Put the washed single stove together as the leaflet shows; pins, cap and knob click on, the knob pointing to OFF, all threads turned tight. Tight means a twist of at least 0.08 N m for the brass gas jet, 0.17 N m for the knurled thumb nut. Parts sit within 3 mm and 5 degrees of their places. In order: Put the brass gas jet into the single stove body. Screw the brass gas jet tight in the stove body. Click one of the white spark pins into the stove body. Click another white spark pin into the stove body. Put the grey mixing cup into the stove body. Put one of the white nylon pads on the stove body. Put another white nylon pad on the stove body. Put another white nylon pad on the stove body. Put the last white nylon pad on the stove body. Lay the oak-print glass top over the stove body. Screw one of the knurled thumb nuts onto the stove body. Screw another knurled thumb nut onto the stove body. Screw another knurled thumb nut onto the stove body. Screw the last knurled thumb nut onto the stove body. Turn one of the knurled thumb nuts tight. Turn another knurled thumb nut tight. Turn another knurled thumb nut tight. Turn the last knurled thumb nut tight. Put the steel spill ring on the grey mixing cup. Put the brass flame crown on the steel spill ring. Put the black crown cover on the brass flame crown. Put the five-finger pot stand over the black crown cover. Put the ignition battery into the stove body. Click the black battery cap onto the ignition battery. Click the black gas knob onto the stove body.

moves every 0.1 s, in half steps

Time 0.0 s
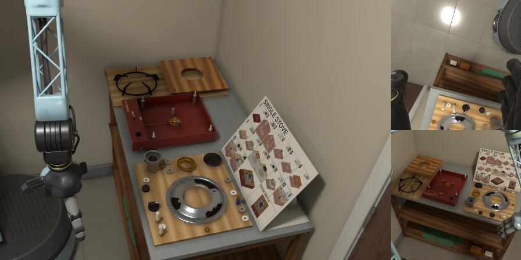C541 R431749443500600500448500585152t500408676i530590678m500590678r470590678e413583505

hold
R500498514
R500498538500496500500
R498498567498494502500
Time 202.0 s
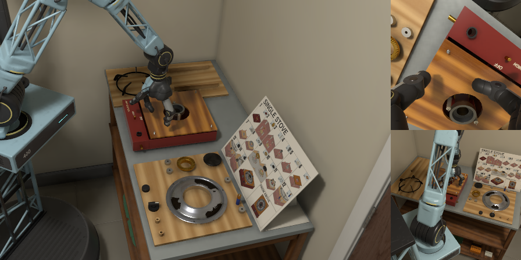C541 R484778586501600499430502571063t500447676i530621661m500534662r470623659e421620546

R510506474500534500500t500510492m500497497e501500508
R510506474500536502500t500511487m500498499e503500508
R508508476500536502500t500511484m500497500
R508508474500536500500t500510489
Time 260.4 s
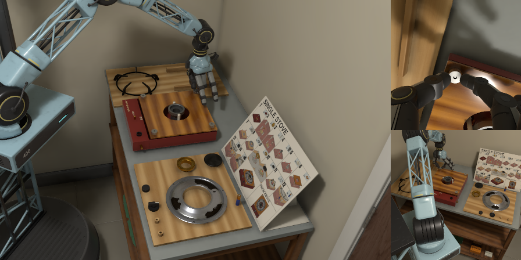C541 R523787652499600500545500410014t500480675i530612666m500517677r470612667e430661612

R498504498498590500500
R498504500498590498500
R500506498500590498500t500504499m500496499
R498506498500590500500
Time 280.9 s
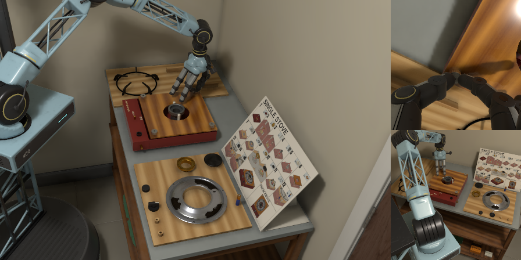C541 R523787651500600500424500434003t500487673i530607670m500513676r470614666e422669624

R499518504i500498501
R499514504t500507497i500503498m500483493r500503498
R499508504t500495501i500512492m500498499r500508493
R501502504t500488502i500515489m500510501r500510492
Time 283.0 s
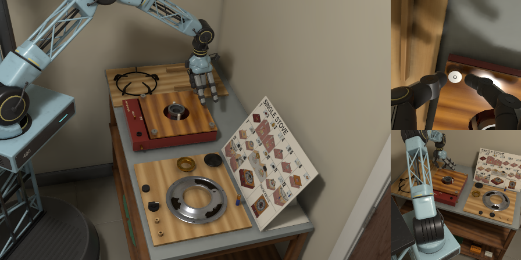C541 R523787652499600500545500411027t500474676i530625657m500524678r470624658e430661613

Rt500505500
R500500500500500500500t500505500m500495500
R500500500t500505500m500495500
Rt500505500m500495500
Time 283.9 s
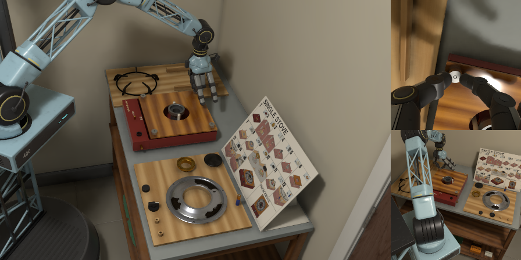C541 R523788652499600500543500410011t500482676i530622659m500516678r470620661e430662613

R498516500500530500500i500496504r500500499
R498518500500550500500e488516524
R498518500500562500500i500496503r500499500
R496518499498568500500i500500499r500498502
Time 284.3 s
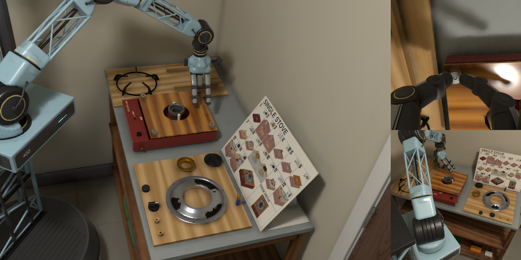C541 R523788652500600501512501401009t500483675i530619662m500515677r470620661e427663617

R496518499498568502500i500501499
R496520501498566502500t500504499i500499501m500492498r500497503
R498520500498564500500
R496520501500562500500t500504499i500496503m500491497r500497502
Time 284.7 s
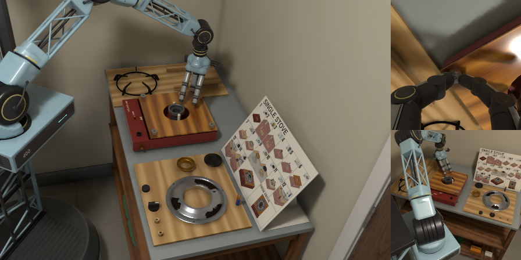C541 R523787651500600500463500407004t500486674i530618663m500513677r470617663e424666621

R496522503500556502500t500504499i500497502m500490497r500498501
R496520503498548502500
R497520505498538502500t500505498i500498502m500488496r500498501e491524522
R497520505500532500500
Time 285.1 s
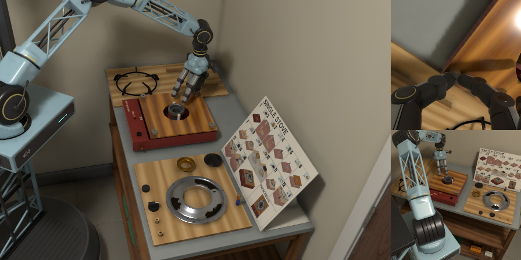C541 R523787651500600500433500426003t500487674i530615665m500513676r470615665e422668624

R499520504500524500500t500506498i500497502m500486495r500497502
R499520504500516502500t500507497i500500499m500485494
R499520504500510502500t500508497i500500499m500484493r500498502
Ri500498501m500482493r500498502
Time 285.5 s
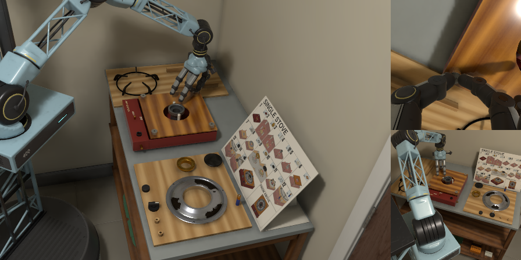C541 R523787651500600500424500435003t500487674i530613666m500513676r470612667e422669625

R497520505t500509497i500496503r500497502
Rt500510496m500480492
hold
R497514505t500504498i500503498m500487495r500503498
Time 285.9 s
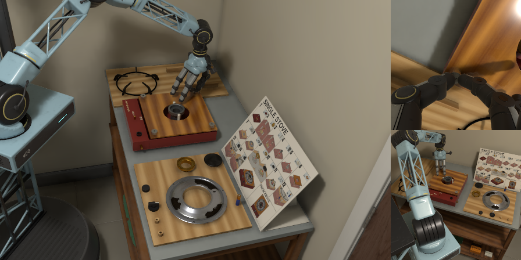C541 R523787651500600500424500435003t500487674i530610668m500513676r470609669e421669625

R498502502t500494501i500510493m500501500r500511492
R498482500500494500500t500486502i500514489m500511502r500514490
R501464496500484500500t500485502i500512491m500514502r500512491
R504466485500458500500
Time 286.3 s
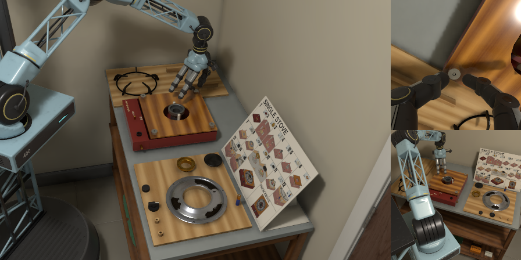C541 R523782651500600500431500428025t500475675i530623658m500523678r470624658e421666624

R508484474500432500500t500495501m500505501
R509496468500418500500m500501500
R509496466500416500500
R509498466500416500500e521480466
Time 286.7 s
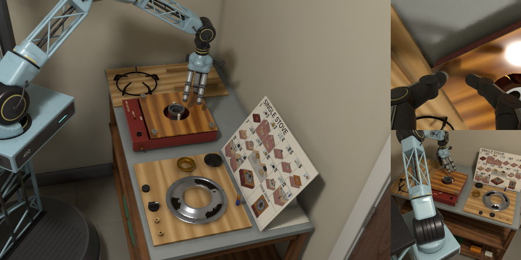C541 R525781644500600500485500401030t500472676i530625657m500526678r470624657e425660616

R509500468500414500500
R507500469500414500500
R509498466500416500500
R509500466500416500500
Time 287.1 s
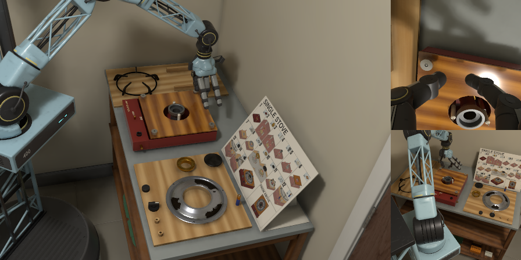C541 R527781637500600500549500413030t500472676i530625657m500526678r470624657e430656607

R509502468500414500500
R507500467500414500500
R507500467500416500500
R507498469500416500500
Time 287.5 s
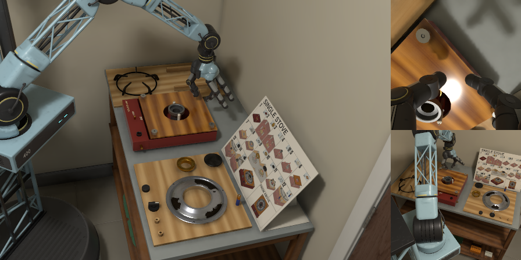C541 R528782630500600500592500461030t500472676i530625657m500526678r470624657e435652597

R509500468500414502500e522490458
R509500466500412502500
R509500466500412500500
R509498466500412500500
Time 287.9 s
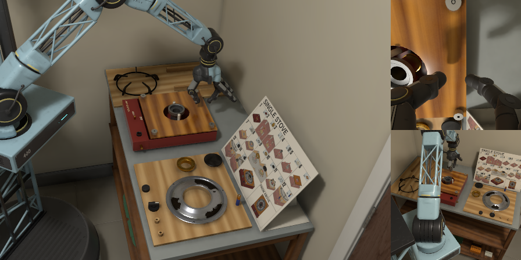C541 R531782623500600500596500527030t500472676i530625657m500526678r470624657e440649587

R509500466500412500500
R509502466500410500500
R509500464500410500500
R509498464500412500500
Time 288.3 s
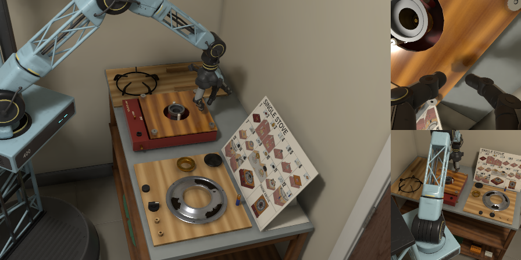C541 R532782615500600500558500582030t500472676i530625657m500526678r470624657e445647576

R509500466500412500500
R509500466500412502500e519500454
R509500466500412502500
R509500466500410500500
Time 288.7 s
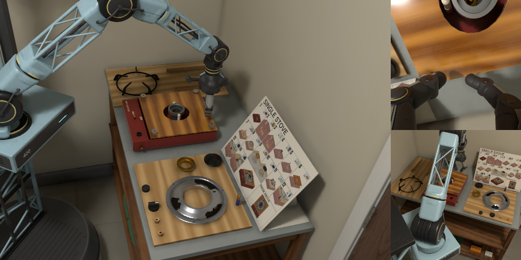C541 R534782608500600500493500600030t500472676i530625657m500526678r470624657e450647565

R509502466500410500500
R509500466500412500500
R509500466500412500500
R509500466500412500500
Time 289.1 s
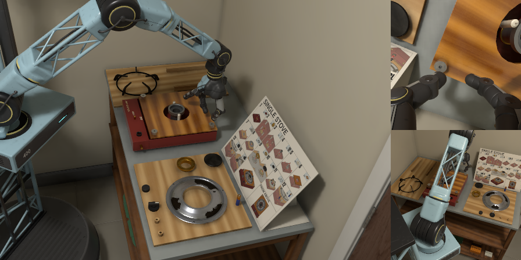C541 R536782601500600500432500573030t500472676i530625657m500526678r470624657e454648553

R509500466500412500500
R509502466500412500500
R509500468500418500500
R505500481500448500500
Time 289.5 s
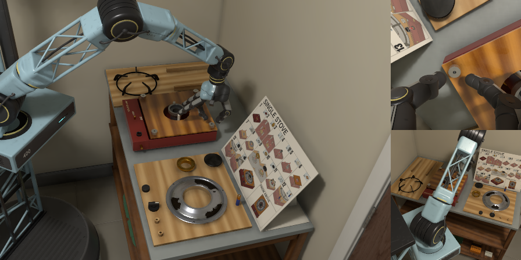C541 R539782594500600500402500519030t500472676i530625657m500526678r470624657e457650541

R501500494500482500500
hold
hold
R502514500
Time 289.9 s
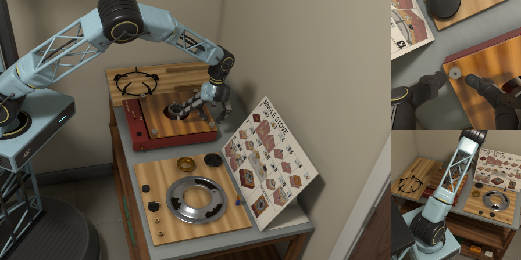C541 R539782594500600500401500516030t500472676i530625657m500526678r470624657e458650540

R502526502500500502500
R500528502
R500520500t500502500m500498500
R498510500t500505500m500495500
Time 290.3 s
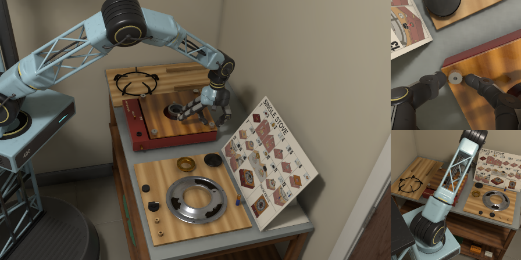C541 R539788594499600500401499516029t500473676i530625657m500525678r470624657e460653540

Rt500505500m500495500
R500500500t500505500m500495500
Rt500501500m500495500
Rm500498500
Rt500505498i500498502m500493497r500499500
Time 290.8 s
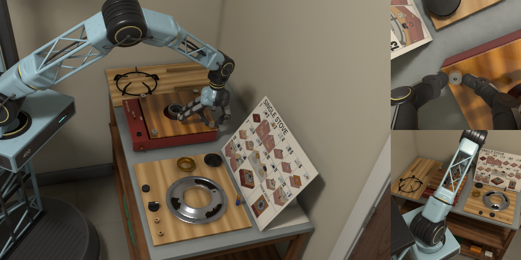C541 R539788594499600500401499516021t500476676i530625657m500520679r470624657e460654540

Rt500510497i500494505m500487495r500496504
R500500500500506500500t500513495i500493506m500483493r500493506
R500498500500540500500i500493506r500492506e491492522
R500500500500574500500t500512496i500492506m500483494r500492506
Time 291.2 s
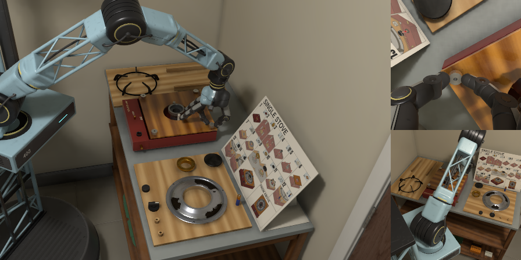C541 R539788594499600500407499536018t500478675i530618663m500519678r470616664e459653542

R500500502500590500500i500492506m500483493r500492506
R500500502500596500500t500509497i500492506m500486495r500492505
R500500500500598500500t500507498i500493505m500489496r500492505
R500500500498596500500t500504499i500499501m500493498r500496503
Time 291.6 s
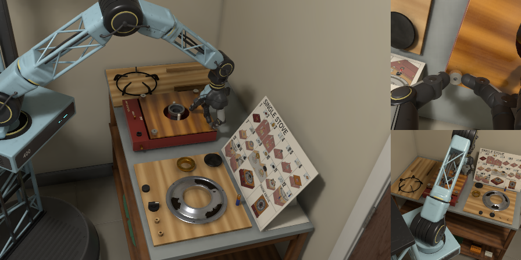C541 R539788594499600500454499589018t500478676i530609670m500519678r470607670e456651550

R502500500498596500500i500505496r500499500
R502500500500596500500i500507495r500502498e485494547
R502500500500596500500i500506496r500503497
R502500500498596500500r500505497
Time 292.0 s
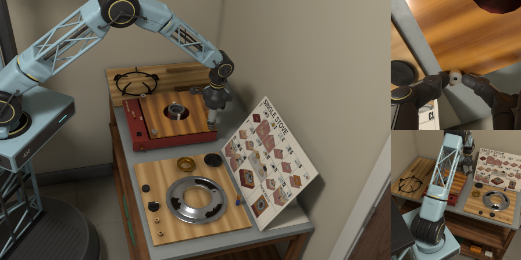C541 R539788595499600500526500597019t500478676i530614666m500520678r470609668e453649560

R502500500498596500500i500504497
R502500498498596498500
R502500498500596498500
R500502498500596500500
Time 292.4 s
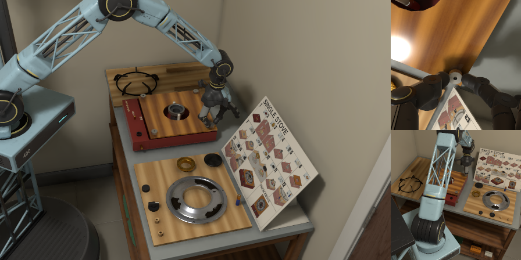C541 R539788594500600500584500554018t500478676i530617664m500519678r470612667e450649569

R500502498500596500500
R500500498498574500500t500502499m500496499
R500498498500536500500t500499500m500500501
R500498498500488500500m500501500
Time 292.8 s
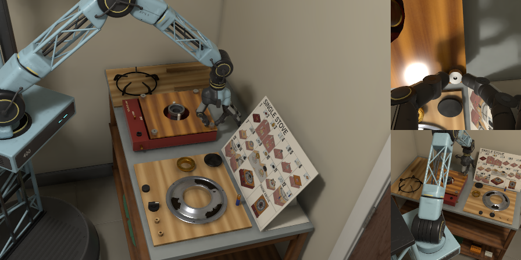C541 R539787594499600500599501515020t500477676i530617664m500520679r470612667e448650575

R500498498500440500500t500499500e505498481
R500500500500412500500t500499500m500501499
R498500502500404500500t500498500m500502500
R498500500500406500500t500496500m500504500
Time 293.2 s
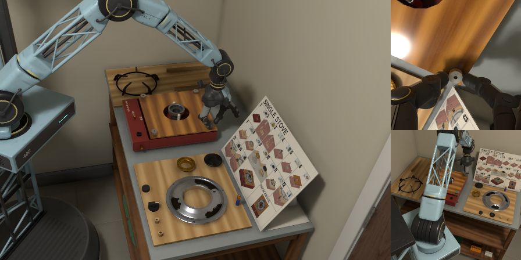C541 R539787594499600500570501571023t500476676i530617664m500522678r470612667e450649568

R498500500500406500500t500497500i500502499r500503498
R500500500500406500500i500504496r500508494
R500498498502406500500i500506495r500510493
R500500498502406502500i500505496r500509493
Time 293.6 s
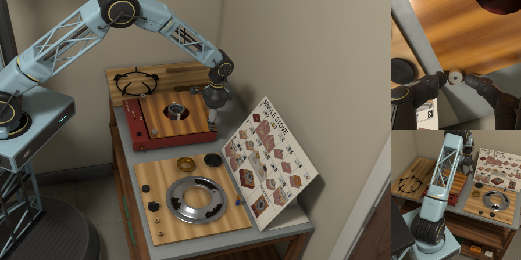C541 R539787594500600500505500600028t500473676i530619662m500525678r470620661e453649559

R500500500500406500500r500506495e513504466
R500500500500406500500i500504496
R498500500500406500500
R500502498500408500500r500501499
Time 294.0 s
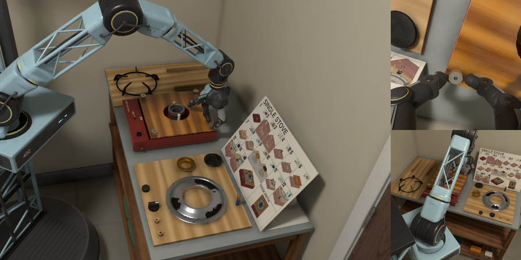C541 R539788594499600500438500578028t500473676i530624658m500525678r470624657e456650551

R500502500502408500500
R498502500502406500500
R499502496500414500500t500503500m500497500
R500500498500442500500t500505500m500494500
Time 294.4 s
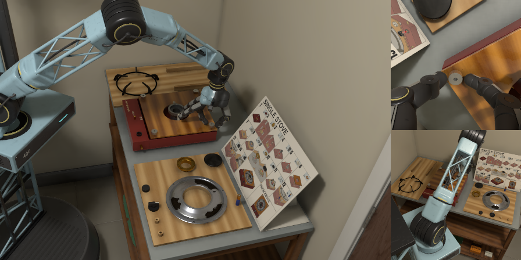C541 R539788594500600500403500524026t500474676i530624657m500523678r470625657e459653542

R500500500500480500500t500505500
R498500500500532500500t500505500m500494500e493494521
R500500500500574500500t500502499m500496498
R500500502500592500500t500506498i500496504m500489496r500495504
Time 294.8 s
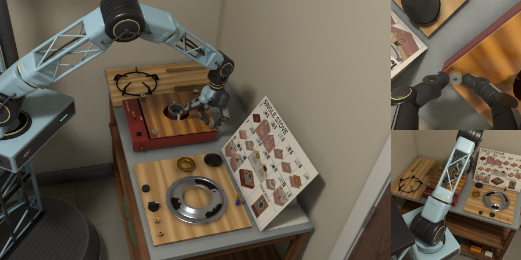C541 R539788594499600500415500552020t500477676i530624657m500520679r470624657e458652544

R500500502500598500500t500511496i500493506m500483493r500493506
R500500500500598500500t500512496i500493506m500482493r500493506
R502500500500596500500i500492506m500482493r500492506
R502500500500596500500t500512496i500492506r500492506
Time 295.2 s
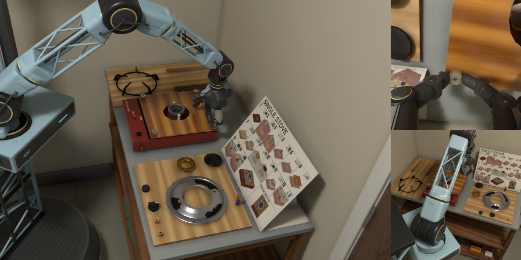C541 R539788594499600500473499596018t500478676i530616664m500519678r470615665e455650553

R502500500498596500500i500492506m500482493r500492506
R502500500498596500500i500492505r500492505e485496549
R502500500500596500500i500492505r500492505
R502500498500596500500i500492505r500492505
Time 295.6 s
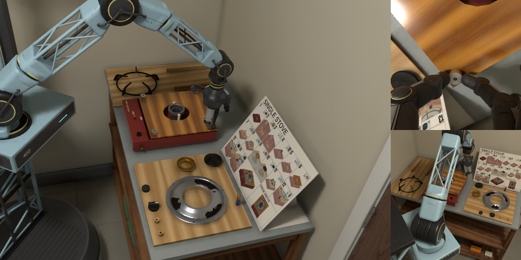C541 R539788595499600500545500589018t500478676i530606671m500519678r470606671e452649562

R502500498500596500500t500510496i500492504m500485494r500492504
R502500498498596500500t500508497i500496502m500487495r500496502
R502500498498598500500t500504498i500499500m500492497r500500499
R500502498500596500500i500505497m500494498r500505497e485506547
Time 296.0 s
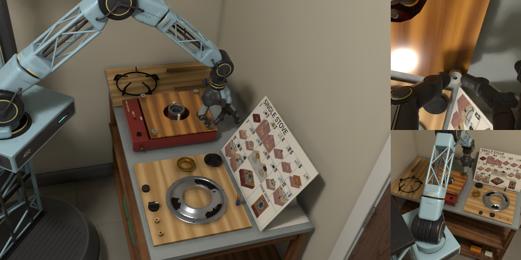C541 R539788594499600500593501535016t500478676i530601673m500518677r470601673e450650571

R500502498500570500500t500502500i500502499m500497500r500502499
R500500498498532500500t500501500i500498501m500501500r500498501
R500498498t500499500i500497502m500501500
Rm500501500
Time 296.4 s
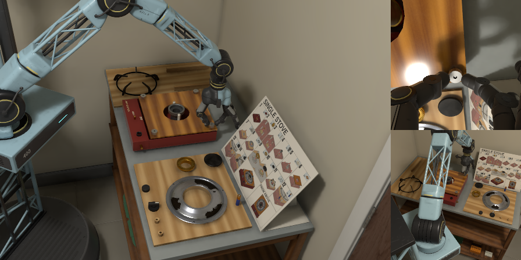C541 R539787594499600500599501513019t500478676i530601674m500519678r470600673e448650576

Rt500499500m500501500r500499501
Rt500498500m500502500
Rt500497500m500504500
hold
Rt500498500i500511493r500511494
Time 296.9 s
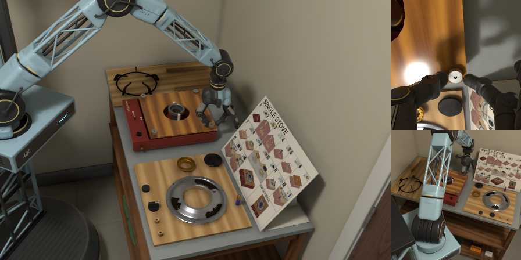C541 R539787594499600500599501513025t500475676i530600674m500523678r470600674e448650576

Ri500516490m500502500r500516490
R498500502t500499500i500516489r500518487
Ri500514490
Ri500509492r500509492
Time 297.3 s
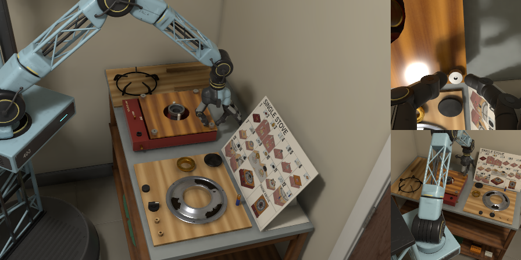C541 R539787595499600500599501513027t500474676i530621661m500524678r470619661e448650576

Ri500506495r500506495
R500498498502490500500i500502498
R502498498502456498500r500503498
R502498498500422498500i500505496
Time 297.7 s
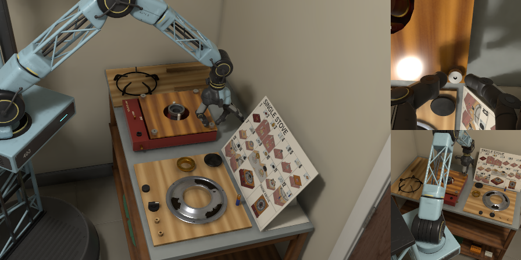C541 R539787594500600500594500535028t500474676i530621660m500524678r470625657e448650574

R500500500500408500500
R500500500500406500500i500503497
R500500498500406500500
R498498500500406500500
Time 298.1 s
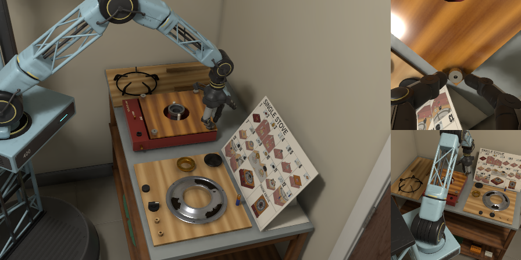C541 R539787594500600500547500588028t500474676i530625657m500524678r470625657e451649565

R498500500500406500500
R500500500500406500500
R500500498500406500500
R500500498500406500500e513504464
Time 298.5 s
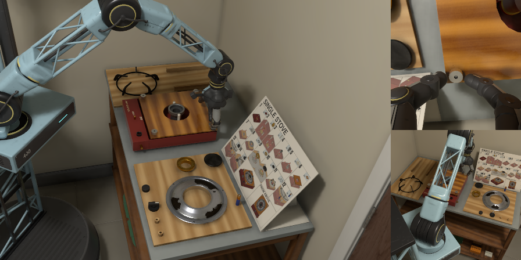C541 R539787594500600500476500597028t500474676i530625657m500524678r470625657e454649556

R498500500500406500500
R498500500500406500500
R500502498500406500500
R500502498500408500500
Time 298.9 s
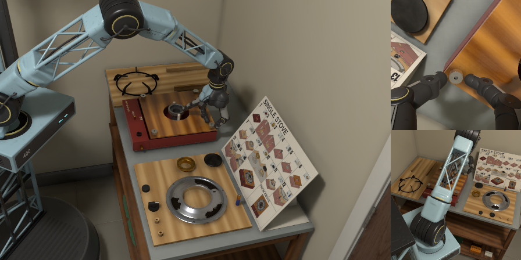C541 R539787594500600500418500557028t500474676i530625657m500524678r470625657e457651547

R500502500500408500500t500501500
R500502500500430500500t500504500m500497500
R500500498500462500500t500505500m500496500
R498498500502512500500t500505500e495496509
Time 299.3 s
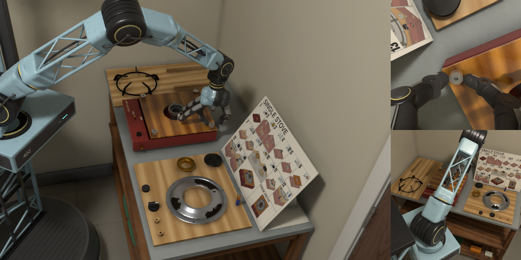C541 R539788594500600500402500519022t500477676i530625657m500522678r470625657e460653541

R498500500502562500500t500505500m500496500
R500500502500588502500t500501500m500499500
R500500500500596502500t500504498i500497502m500494498r500498502
R500502500500596500500i500493506m500493498r500495504
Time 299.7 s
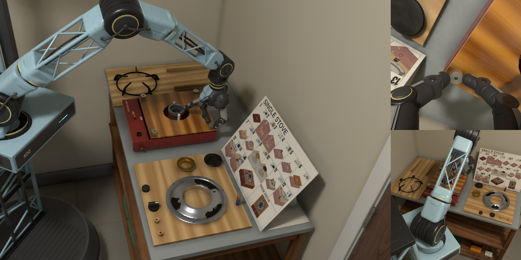C541 R539788594500600501434499575019t500479676i530623658m500521678r470624657e457651548

R500500500500596500500t500505498i500493506m500492498r500495505
R500500500500596500500m500493498r500495504
R500500500500596500500i500494505r500494505
R500500500500596500500i500495504
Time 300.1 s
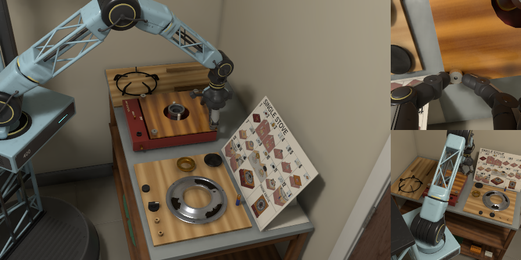C541 R539788594500600501502499600018t500479675i530616664m500520678r470617663e454649556

R502500500500598500500r500496503e487498549
R502500500500598500500
R502500500500596500500
R500502498500596500500t500505499r500499501
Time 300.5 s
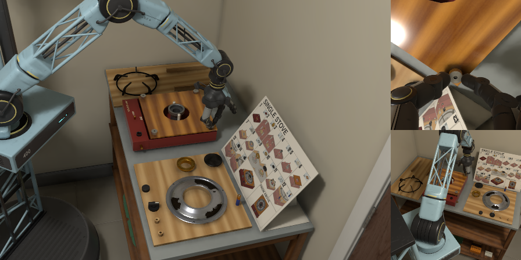C541 R539788594500600500569500572017t500479675i530613666m500519677r470614665e451649566

R500502500500596500500
R500502500500596500500
R500502500500584500500t500503499m500497499r500500499
R500500500500546500500t500501500m500499500r500500499e492504526
